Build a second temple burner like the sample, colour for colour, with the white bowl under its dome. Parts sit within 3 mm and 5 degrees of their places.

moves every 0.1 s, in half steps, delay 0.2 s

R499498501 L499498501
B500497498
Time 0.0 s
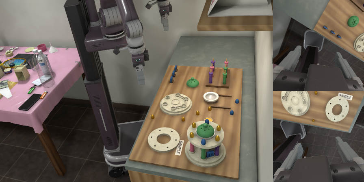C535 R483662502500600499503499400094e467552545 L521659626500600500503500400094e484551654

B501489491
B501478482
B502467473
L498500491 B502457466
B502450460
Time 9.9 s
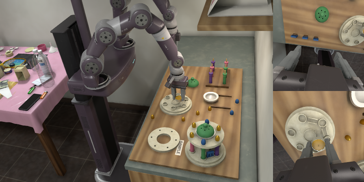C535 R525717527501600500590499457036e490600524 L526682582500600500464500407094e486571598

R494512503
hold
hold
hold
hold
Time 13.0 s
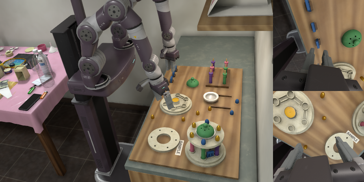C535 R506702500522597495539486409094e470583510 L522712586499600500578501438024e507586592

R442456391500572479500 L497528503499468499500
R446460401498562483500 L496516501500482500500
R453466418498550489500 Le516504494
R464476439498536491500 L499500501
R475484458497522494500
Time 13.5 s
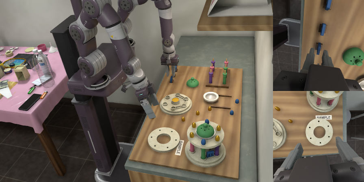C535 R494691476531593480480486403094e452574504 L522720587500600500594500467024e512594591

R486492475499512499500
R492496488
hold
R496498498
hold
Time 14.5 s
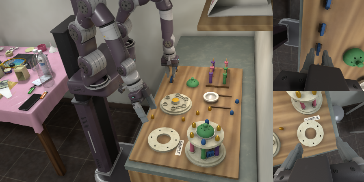C535 R488688467530591473461486409094e448573502 L522722587499600500594501467024e513596590

L499514501
L499506501499500499476
hold
hold
hold
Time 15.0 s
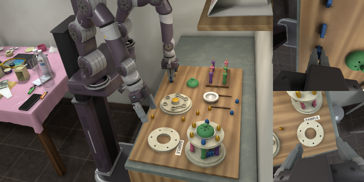C535 R488688467530591473461486409094e448573502 L522726586500600500594500467007e512601590

L497490500
Re499500501 L497476500e509476495
L499464493500504500500
L501462480500510500500
L500466452500526500500
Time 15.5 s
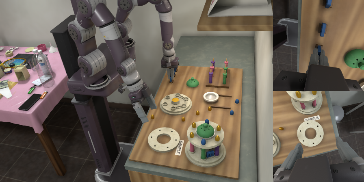C535 R488688467530591473461486409094e447573503 L522724586500600500594500467007e512598590

L499470415501544501500
L500474387501558501500
L501476370500566500500
L500480363497568500500
L500484363497564500500
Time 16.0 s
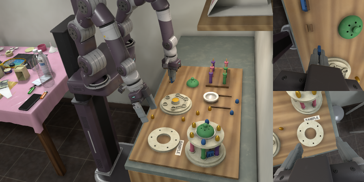C535 R488688467530591473461486409094e447573503 L522715567500600501577501436007e507592579

L500490365499560501500
L500496368499554501500
L499504380496544501500
L498514399496534501500
L499522433497522500500
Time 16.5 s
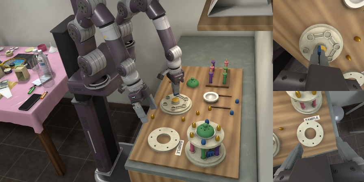C535 R488688467530591473461486409094e447573503 L523712535500600502537501407007e500596561

L499526466497512500500
L499520490497506500500
hold
hold
hold
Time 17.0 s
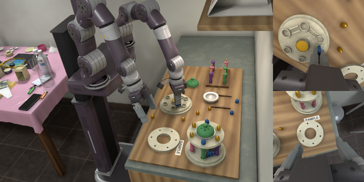C535 R488688466530591473461486409094e447573503 L523718519500600500519500402007e499605553

hold
hold
hold
L500498503
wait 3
L500500503
L500504503
L500506503500498500500
L500508503
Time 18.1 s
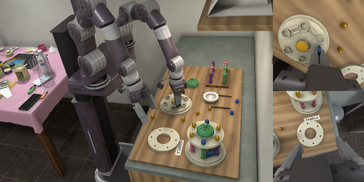C535 R488688467530591473461486409094e447573503 L523718519500600500518500402007e499605553

L500506503
L500506503
L499506501
L497506503
L499504501
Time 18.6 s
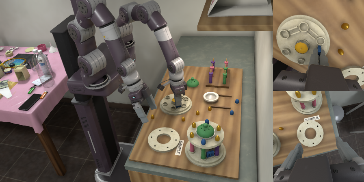C535 R488688467530591473461486409094e447573503 L523720519500600500519500402007e500607552

L500502503
hold
hold
L500498503
hold
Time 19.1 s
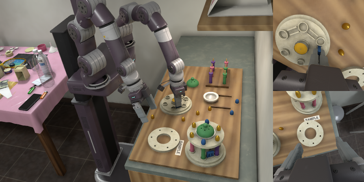C535 R488688467530591473461486409094e447573503 L523721519500600500519500402007e500608552

hold
hold
L499498501500500500517
hold
hold
hold
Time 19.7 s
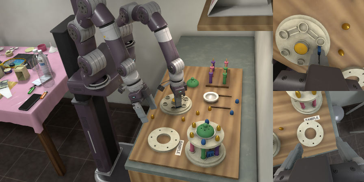C535 R488688467530591473461486409094e447573503 L523721519500600500519500402018e500608552

hold
L498488504
L498474504
L500458518500496500500
L501446537500492500500
L502456574500484500500
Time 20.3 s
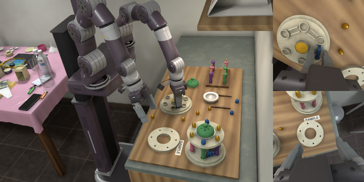C535 R488688467530591473461486409094e447573503 L523720519500600500519500402024e500606553

L504472606500474500500
L506492626500466500500
L506502632500462500500
L504512633503458500500
L504516633503454500500
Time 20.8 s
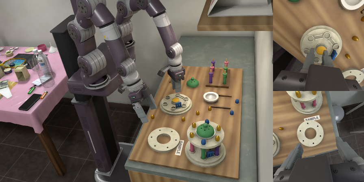C535 R488688467530591473461487409094e447573503 L524710540500600499537499407024e500594566

L503518632503450500500
L503520632501448499500
L503520629501446499500
L503518626501446499500
L503516611501450501500
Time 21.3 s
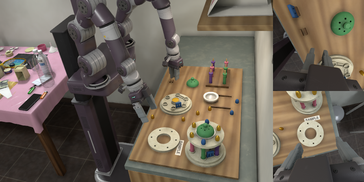C535 R489688467530591473461487409094e448573503 L526714570500600499568500427024e508591583

L501514591501460501500
L499512565503472500500
L499508541501482499500
L499504520501490499500
hold
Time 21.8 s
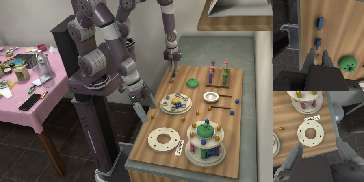C535 R489688467530591473461486409094e448573503 L527719599500600499593500463024e514594601

hold
L499498501
hold
hold
hold
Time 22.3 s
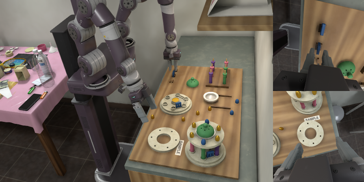C535 R488688467530591473461486409094e447573503 L527719601500600500594500467024e515594603

hold
hold
L499498499
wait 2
L497510500
L497522500
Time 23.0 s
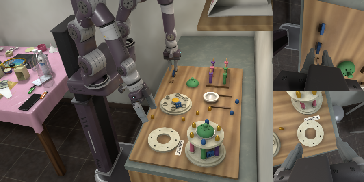C535 R488688467530591473461486409094e447573503 L527719601500600500594500467024e515594603

L497528500
L497526500
Re501500499 L497518500e503520500
L497510500500500500476e499512501
Le500506500
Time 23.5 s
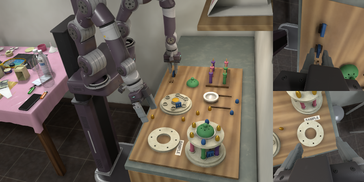C535 R489688467530591473461486409094e447573503 L527725601500600500594500467024e518599602

hold
hold
L499498501
L499486501
L499472499
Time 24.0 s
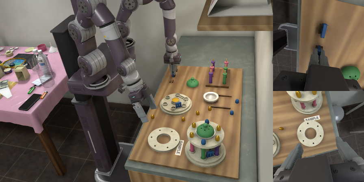C535 R488688467530591473461486409094e448573502 L527726601500600500594500467007e518600602

L499464490500502500500
L500464476500506500500
L503470444500510500500
L506478411500514500500
L510484389500512500500
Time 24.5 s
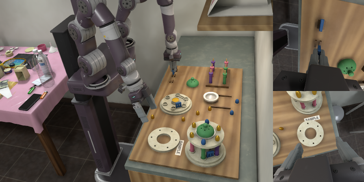C535 R488688467530591473461486409094e448573502 L527719597500600500593500464007e514595601

L508488374499508501500
L508490369497502500500
L507492370497496500500
L508494372497492500500
L508496372497490500500
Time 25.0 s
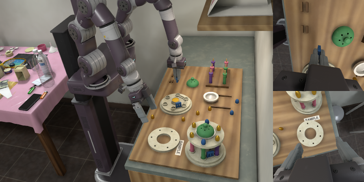C535 R488688467530591473461486409094e448573502 L529716571500600501591500458007e509594581

L509500376497490500500
L507502383497492500500
L505506404497494500500
L504510429497496500500
L502512458
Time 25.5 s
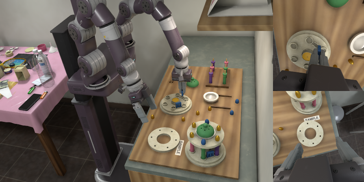C535 R488688466530591473461486409094e448573502 L532715535500600501594500465007e505600564

L501514480
L500510494
hold
hold
hold
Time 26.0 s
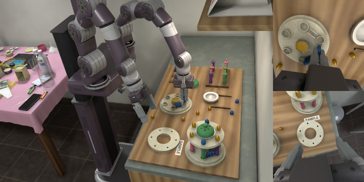C535 R488688467530591473461486409094e448573503 L533718527500600500594500466007e505606558

hold
hold
L498498504
hold
hold
L500498503
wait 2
L499500501
L499502501500498500500
L499504501
L500506503
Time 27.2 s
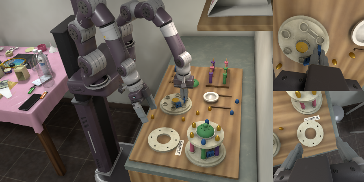C535 R488688467530591473461486409094e448573503 L533718527500600500594500467007e505606558

L500506503
L499506501
L499506501
L499506501
hold
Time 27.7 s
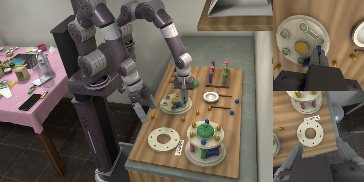C535 R488688467530591473461486409094e448573503 L533720527500600500595500467007e505608558

L499498501
hold
L500498503
hold
hold
hold
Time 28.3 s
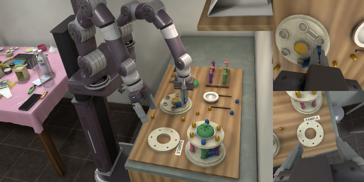C535 R488688467530591473461486409094e448573502 L533721527500600500595500467007e506608557

L497498503500500500517
hold
hold
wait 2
L500486503
L500474503
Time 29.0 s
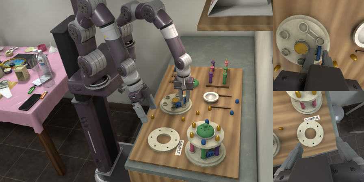C535 R488688467530591473461486409094e448573503 L533721527500600500595500467024e506608557

L499464517499504499500
L498460537500510500500
L499466571500516500500
L499478600500522500500
L498490617500528500500
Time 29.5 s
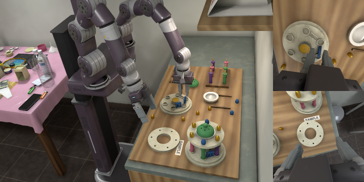C535 R488688467530591473461486409094e448573503 L533713532500600500593500463024e504602561

L498496623501532501500
L498502626501526501500
L498504626500514500500
L496506627500502500500
L496508627503492500500
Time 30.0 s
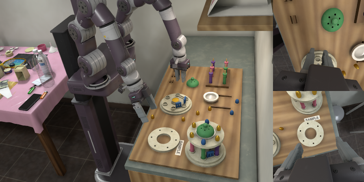C535 R488688467530591473461486409094e448573502 L533712559500600499582500443024e507593577

L498510626503486500500
L496512624503482500500
L495514620503478500500
L497514616501476499500
L498514599501476499500
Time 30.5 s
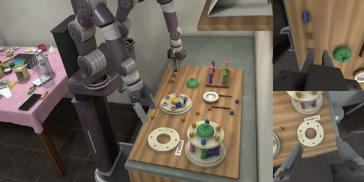C535 R489688467530591473461486409094e448573502 L532715595500600499587500451024e511592597

L497516578503480500500
L497516551503486500500
L498514531
L499508514
L498502504500498500500
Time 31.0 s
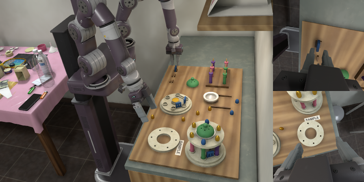C535 R489688467530591473461486409094e448573502 L532719615500600499594500466024e514595613

hold
hold
L497510500
L496522498
L496526498
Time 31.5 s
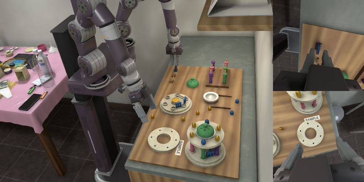C535 R488688467530591473461486409094e448573502 L532720616500600499594500467024e515596615

L497524500
L499518501
L499510501500500500476
hold
L499500499
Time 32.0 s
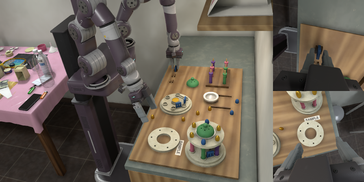C535 R489688467530591473461486409094e448573502 L532726616500600499594500467024e518601615

hold
L497496500
L499486501
L499472499500502500500
L498464491500506500500
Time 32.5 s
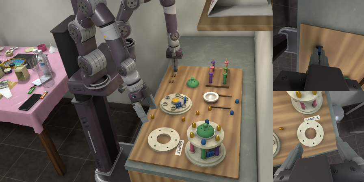C535 R488688467530591473461486409094e448573502 L532726616500600499594500467007e518601615

L497464479500514500500
L498470448500534500500
L499478418500554500500
L496484394500574500500
L496488382499584499500
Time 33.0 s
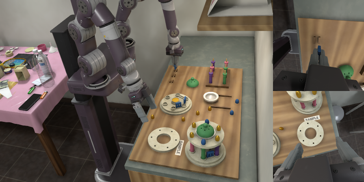C535 R488688467530591473461486409094e448573502 L532718608500600500587500451007e514594610

L496490379497590500500
L495492381499590501500
L495492378499590501500
L496494379497590500500
L496496385497592500500
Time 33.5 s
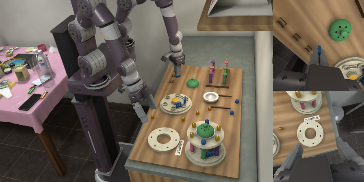C535 R488688467530591473461486409094e448573502 L531715578500600501528501404007e510593589

L494498392497592500500
L496500406497586500500
L496504418499580501500
L498506432499566501500
L497510446497552500500
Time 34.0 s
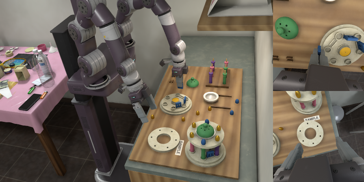C535 R488688466530591473461486409094e448573502 L530715552500600500456500410007e505596572

L499512466497532500500
L498512483499516499500
L499508496
hold
hold
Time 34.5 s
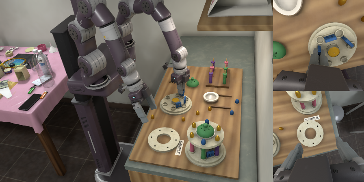C535 R488688467530591473461486409094e448573502 L530717540500600500424500435007e505601565

hold
L499500501501500501500
L500502503
L500504503501500501500
L500506503
L500506503
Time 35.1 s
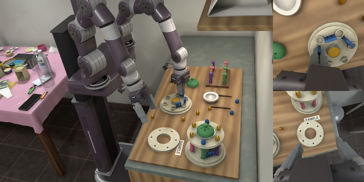C535 R488688467530591473461486409094e448573502 L530718540500600500424500435007e505602564

L498506504
L497506503
L499508501
hold
hold
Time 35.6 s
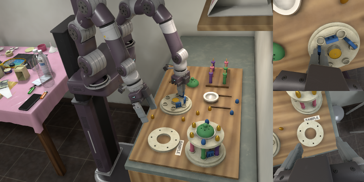C535 R488688467530591473461486409094e448573502 L530720540499600501424500435007e506604564

hold
L499500501500500500517
hold
hold
hold
L498490504
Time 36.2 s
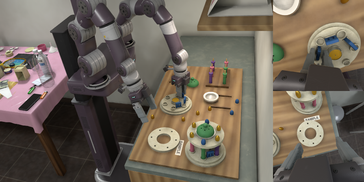C535 R488688467530591473461486409094e448573502 L530721540499600501424500435024e506604563

L498476504
L508460509500496500500
L525446515499490499500
L551442532499482499515
L578446551497470497500
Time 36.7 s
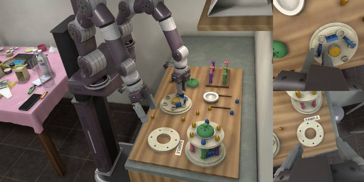C535 R488688467530591473461486409094e448573503 L531717540499600501425500434024e505601565

L597458563496464496500
L607466568496462496500
L607472568497464494500
L604478568497466494500
L592484563499470496500
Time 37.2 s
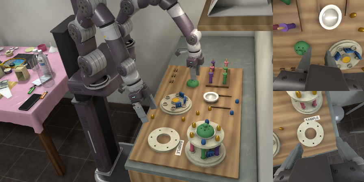C535 R489688467530591473461486409094e448573502 L554704554502600497447499415039e511596578

L577492552500476494500
L555500537502484496500
L534508523500490497500
L516508512
hold
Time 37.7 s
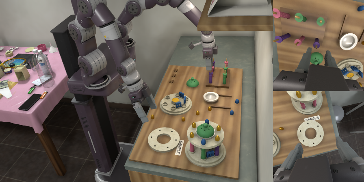C535 R489688467530591473461486409094e448573503 L575702567506600497467499406039e521600586

hold
hold
L499500501
hold
L497500500
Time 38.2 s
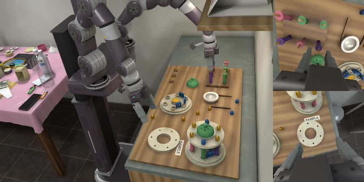C535 R488688467530591473461486409094e448573503 L576702568507600497467499405039e522602587

L499500499
hold
hold
hold
L496510501
L496522501
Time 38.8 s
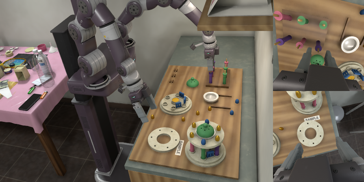C535 R488688467530591473461486409094e448573503 L576703568507600497467499405039e522602587

L497534500
L500538500
L497536500
L496528501
L496518501
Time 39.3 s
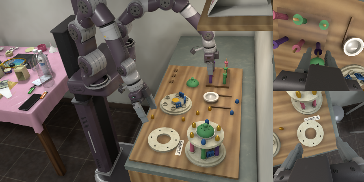C535 R488688467530591473461486409094e448573503 L576711568506600497467499405039e524606586

L499508501500500500478
hold
L499500501
hold
L499498501
